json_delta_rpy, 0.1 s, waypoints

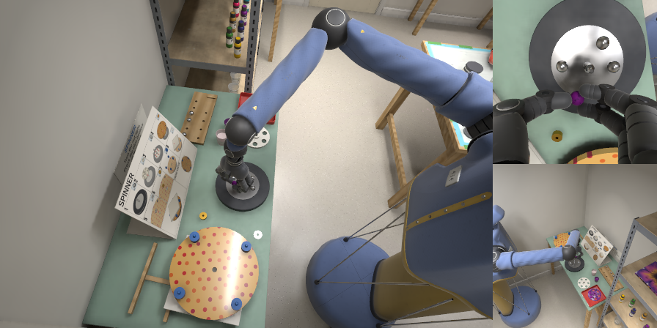R 786 47 76, 0 0 -100, -99 17 0, 8, tips 0 -16 157, 15 15 160, -15 14 159. Base. Camera 599 550 1114, 14 -50 -85, -93 -37 6

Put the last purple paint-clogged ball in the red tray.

{"arm": {"position": {"x": -0.1, "y": 0.1, "z": 9.5}, "rotation": {"roll": -0.1, "pitch": 0.2, "yaw": 0.0}, "grip": 0.00, "thumb": {"thumb_x": 0.0, "thumb_y": 5.4, "thumb_z": -2.9}, "index": {"index_x": 0.0, "index_y": -6.9, "index_z": -3.4}, "middle": {"middle_x": 0.0, "middle_y": -5.7, "middle_z": -2.8}}, "base": {"forward": 0.0, "left": -0.1, "turn_left": 0.0}}
